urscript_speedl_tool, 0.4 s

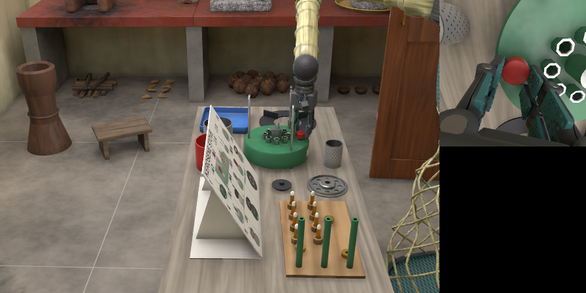R 275 847 1720, 0 100 0, -92 0 39, 33. Camera 943, -1 47 88, 100 2 0

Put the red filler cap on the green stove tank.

speedl(in_tool([-0.001, 0.000, 0.009, 0.00, 0.00, 0.00]), a=5)
rq_move(203)
